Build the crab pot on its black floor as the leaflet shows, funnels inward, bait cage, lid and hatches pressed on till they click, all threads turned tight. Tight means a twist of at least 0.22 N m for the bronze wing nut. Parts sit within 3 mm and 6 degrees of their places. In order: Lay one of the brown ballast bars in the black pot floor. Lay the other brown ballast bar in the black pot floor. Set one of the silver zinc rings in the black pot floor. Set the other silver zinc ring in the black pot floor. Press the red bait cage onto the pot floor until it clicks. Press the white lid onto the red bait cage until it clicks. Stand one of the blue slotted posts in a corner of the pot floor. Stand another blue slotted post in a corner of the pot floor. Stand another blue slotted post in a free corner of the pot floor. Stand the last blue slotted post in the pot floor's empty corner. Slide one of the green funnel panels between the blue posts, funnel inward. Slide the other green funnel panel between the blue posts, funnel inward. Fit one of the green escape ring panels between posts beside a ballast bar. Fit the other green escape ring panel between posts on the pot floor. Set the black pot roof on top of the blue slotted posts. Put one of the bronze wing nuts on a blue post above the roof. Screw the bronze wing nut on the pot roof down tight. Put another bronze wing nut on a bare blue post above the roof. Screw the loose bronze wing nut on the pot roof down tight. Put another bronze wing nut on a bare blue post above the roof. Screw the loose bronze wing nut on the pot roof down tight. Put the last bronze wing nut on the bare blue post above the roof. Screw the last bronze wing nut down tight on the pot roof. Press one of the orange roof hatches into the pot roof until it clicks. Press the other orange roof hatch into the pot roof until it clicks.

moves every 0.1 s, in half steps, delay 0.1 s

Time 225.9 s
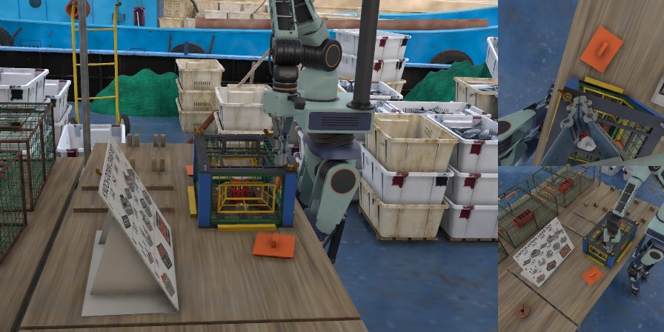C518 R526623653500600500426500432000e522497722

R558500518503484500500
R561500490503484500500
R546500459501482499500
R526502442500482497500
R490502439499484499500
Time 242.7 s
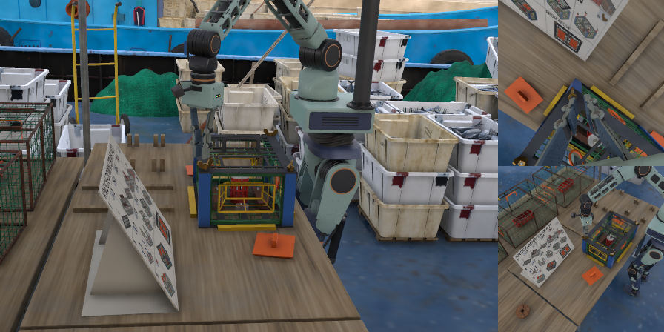C518 R473620648500600501414500552009e511509716

R500516511500498500500
R513514510
R524508507500496500500
R537502503500494500500
R545502485500494500500
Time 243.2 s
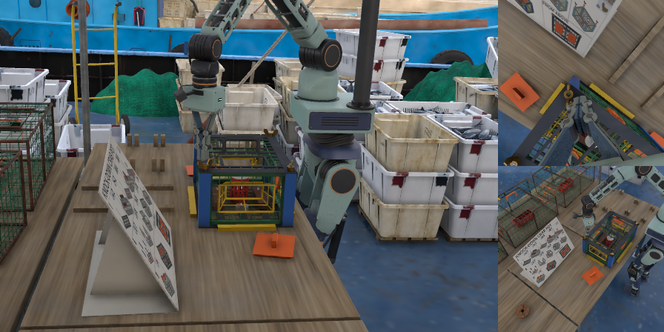C518 R476623651500600500413500549000e511507717

R544500464500494500500
R529500447501492499500
R504500439500490500500
R473502448500492500500
R447502465500492500500
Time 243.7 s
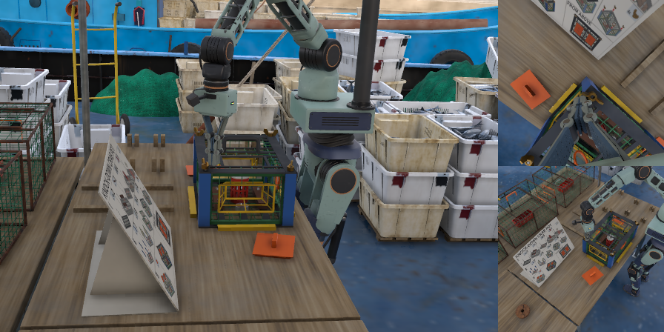C518 R481623640500600501410499543000e513511711

R439502496500492500500
R442500527497492500500
R462500550497492500500
R492500562500492500500
R523500556501490501500
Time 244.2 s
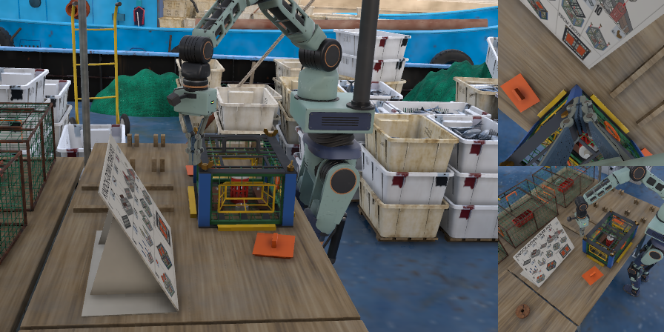C518 R469623644500600500407500536000e507516712

R547500541501490501500
R558500509500492500500
R558500478501492499500
R543500456501492499500
R516500440501492499500
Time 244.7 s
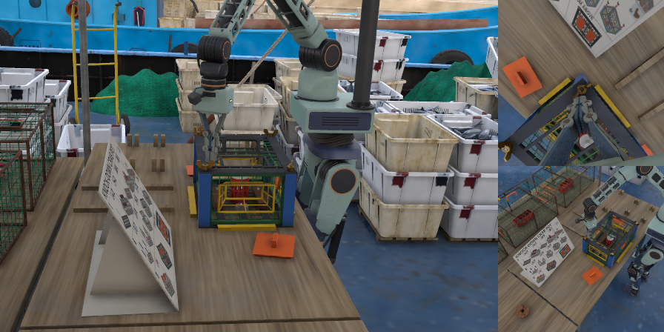C518 R481623647500600500404500528000e511507717

R484502442500492500500
R459502454500490500500
R443500484500490500500
R439500513500492500500
R452500540499492501500
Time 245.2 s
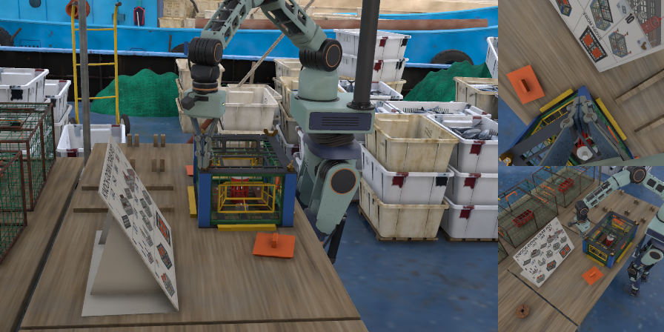C518 R472623638500600501402500520000e507518710

R479502558499492501500
R510500561500492500500
R537500551500492500500
R554500522500492500500
R561500492501492499500
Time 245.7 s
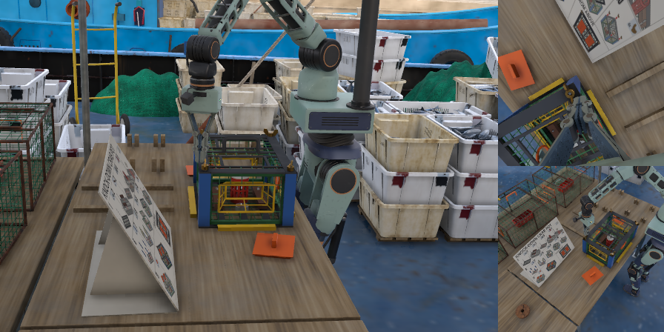C518 R475623650499600500401499512000e509508719

R552500464501490499500
R529500445501490499500
R497500441501492499500
R468502447500492500500
R447502471499492501500
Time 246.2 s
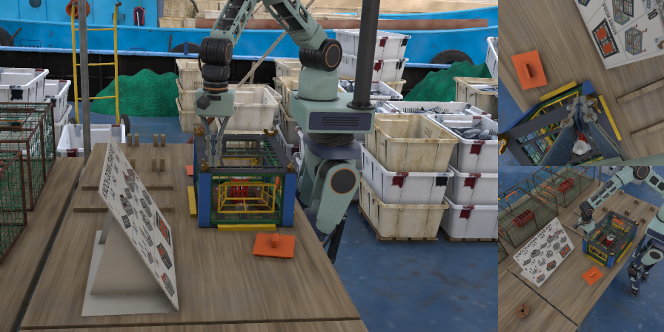C518 R481623639500600502400500505000e510512712

R438500501497492500500
R444500529497492500500
R465500553499492501500
R498500559499492501500
R525500558501490501500
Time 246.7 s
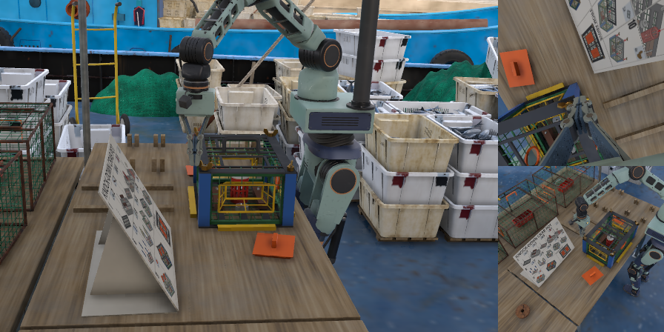C518 R469624644500600500400500497000e505516714

R547500535501490501500
R561500504501492499500
R559500477501492499500
R539500452500492500500
R511502441500492500500
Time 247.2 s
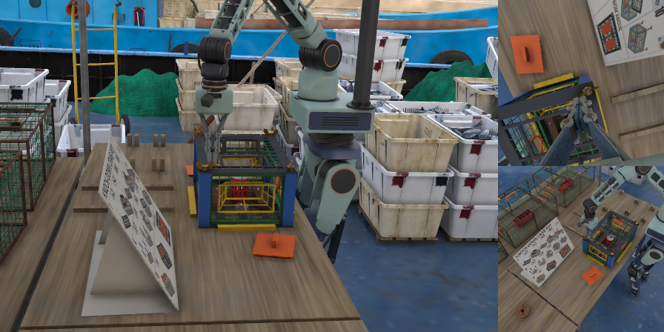C518 R481624647499600501401499489000e509508718

R483502438500490497500
R454500461501490499500
R438500489500492500500
R441500517499492501500
R457502544499492501500
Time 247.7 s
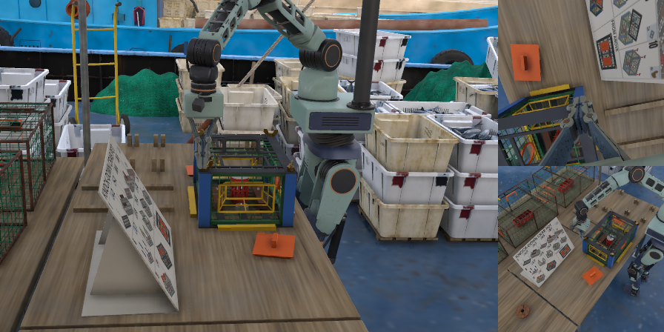C518 R471624639500600501402500480000e505519711

R482500555499492501500
R503500554500494500500
R517500539500494500500
R523500525
R518494513
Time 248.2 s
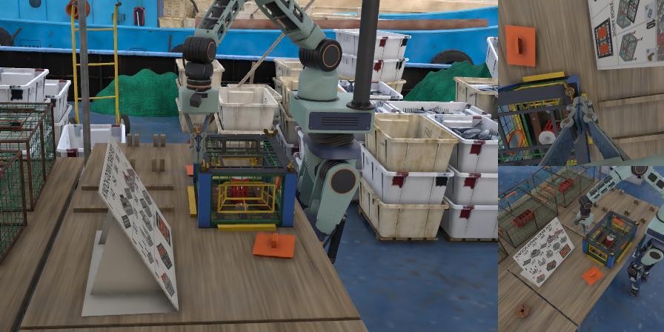C518 R472624650500600500403500475000e505511720

R510486504501498499500
R506482494501498499536
R508484480
R512490470500500500500
R514496466
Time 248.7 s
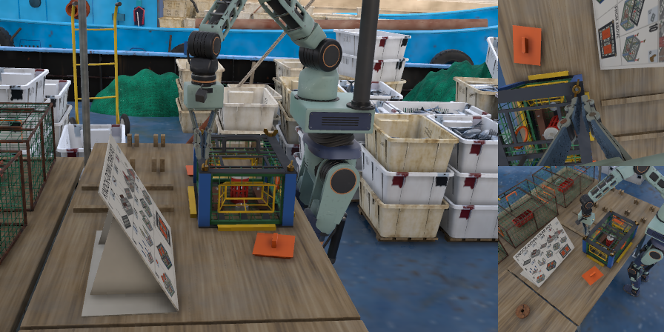C518 R474620648500600501403500474011e506510720

R510500476
R504500487
R500500497
hold
hold
R500510500500508500500
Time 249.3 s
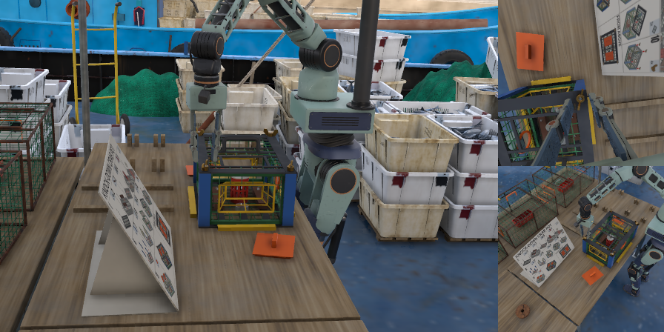C518 R476620644500600501403500474036e507512716

R500522500500514500500
R500530500500510500500
R500528500500504500464
R500516500
R501504501
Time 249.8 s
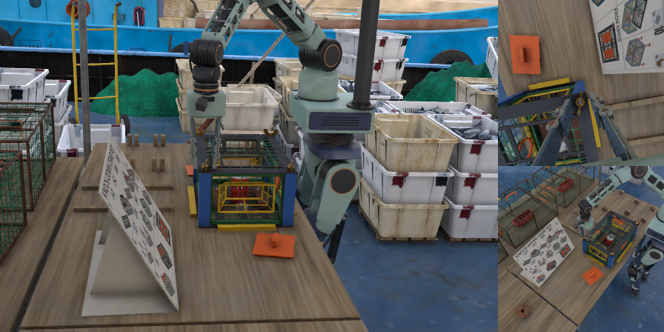C518 R476626644500600501402500481036e506514715

hold
hold
hold
R497498500500506500500
R497498500500540500500
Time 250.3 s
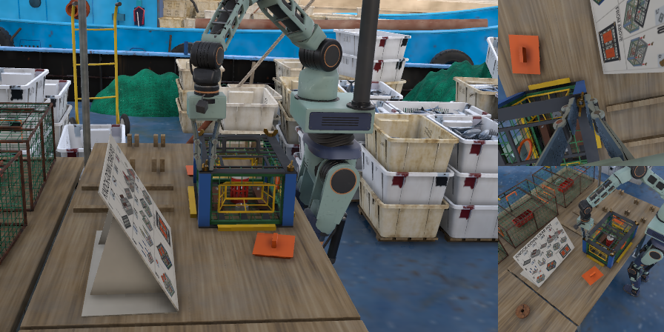C518 R476626644500600501402500481017e506514715

R497498500500576500500
R497498500500592500500
R497498500500594500500e517494489
R497498500501584501500
R497498500501570501500
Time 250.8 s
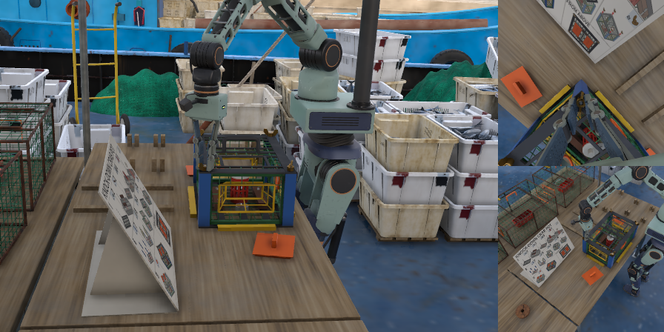C518 R476626644500600501409500542016e510513712

R497498500500564500500
R497498500499564501500
R497498500500564503500
R497498500501560501500
R499500501500540500500
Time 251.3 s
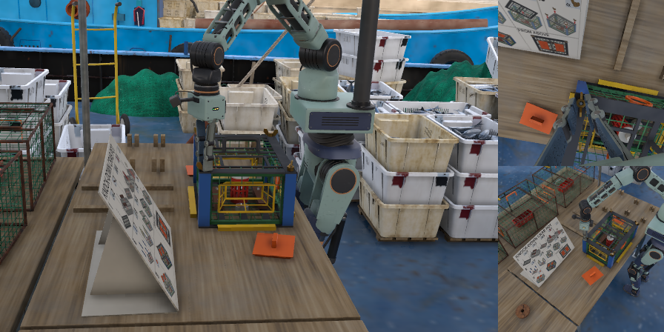C518 R476626644500600500450500586017e514512709

hold
hold
R500500500500502500514
hold
hold
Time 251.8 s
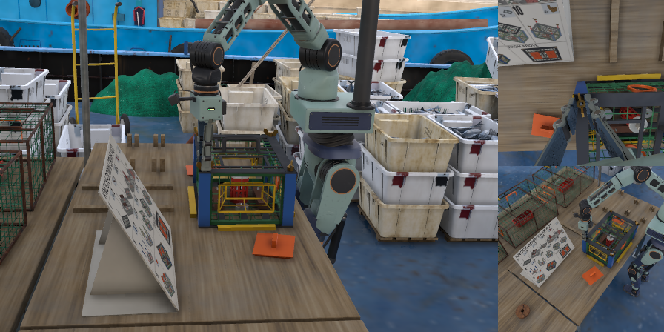C518 R476626644500600500465500594018e515512709

hold
R500496500
R501482501
R504464499500498500500
R521450484500488500500
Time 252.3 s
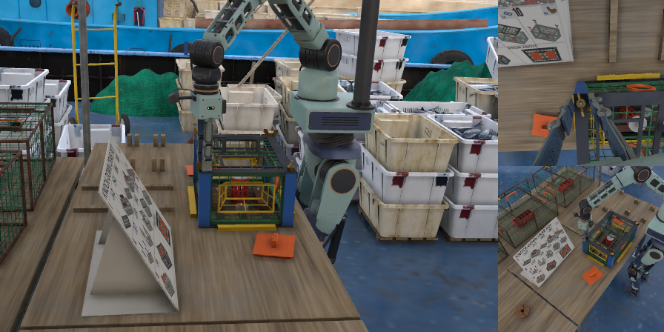C518 R476625644500600500466500594032e515511709

R541452470501476499495
R565478454501458501500
R580512444501444501500
R586542444500436500500
R577560450500438500500
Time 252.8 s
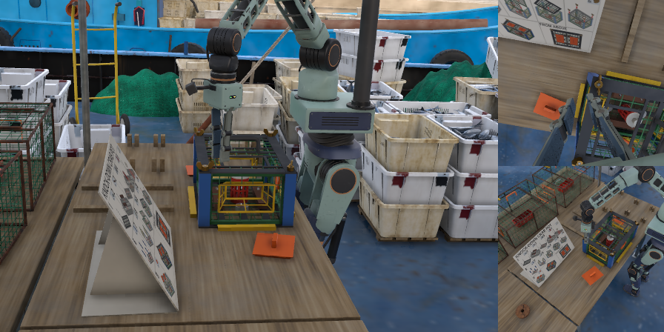C518 R489618634500600501440499580027e521509707

R573570454500442500500
R572570456499446499500
R572572458499450499500
R570572460499456499500
R565568460500462500500
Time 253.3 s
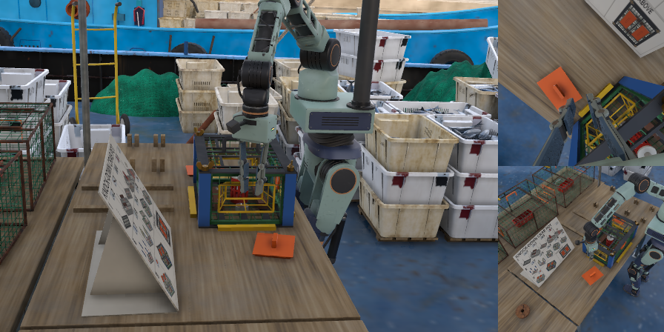C518 R509636622500600501407499537027e523521696

R556558466500468500500
R539540477497478500500
R527526487497488500500
R514512494
R504504496500498500500
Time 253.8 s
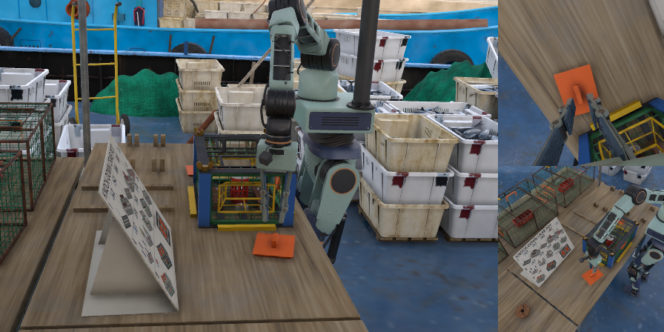C518 R523650614500600501401500512027e528532687

hold
hold
R500518503
R501538504
R500554503
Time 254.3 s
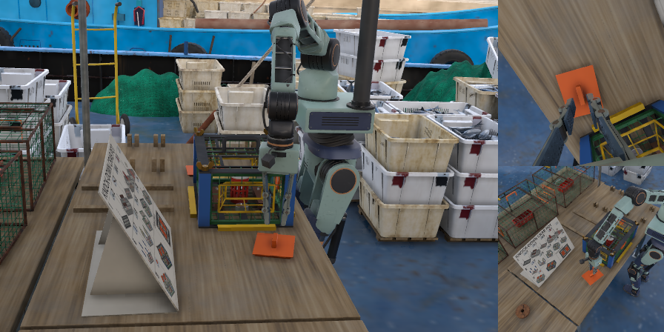C518 R523651614500600501401500512027e528533687

R500554500
R500546500
R500532500500500500473
R500518500
hold
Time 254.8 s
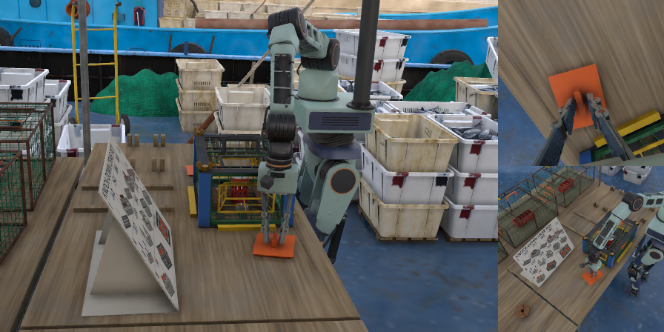C518 R523664614500600501401500512027e527541684

hold
hold
hold
R501500499
hold
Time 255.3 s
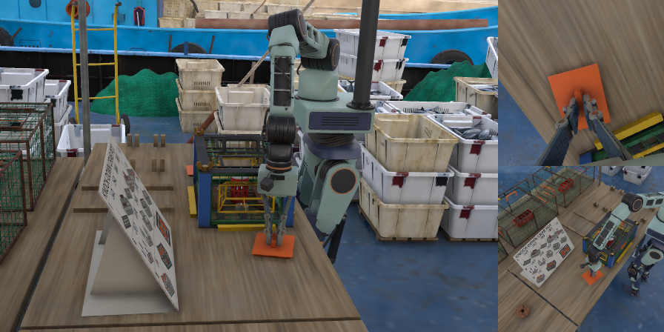C518 R523665614500600501401500512011e527541684

hold
R500500500
R500488500
R500468500
R500440500
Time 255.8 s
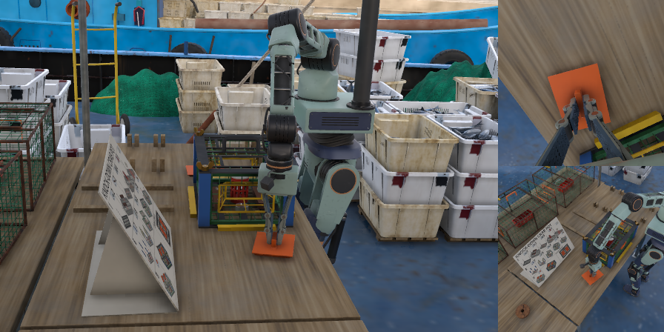C518 R523662614500600501401500512011e528539684

R499414501500502500500
R494394506500508500500
R490382510500514500500
R482380519501524499500
R473388530501536499500e495432548
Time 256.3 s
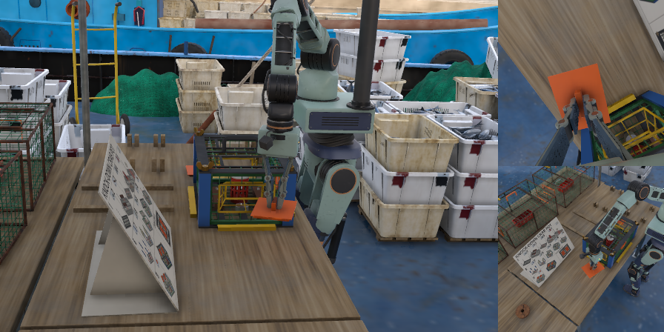C518 R521637616500600500402500519011e528525690

R465400550501550499500
R455416571503566500500
R454438589501574501500
R458462602500576500500
R461484611501574499500
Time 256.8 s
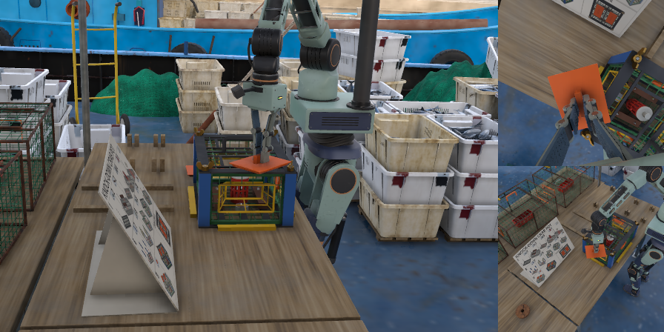C518 R510614636500600500433500574011e530501711

R467506616503570500500
R474522612503564500500
R477526601503554500500
R479522581501542499500
R485516558500528500500
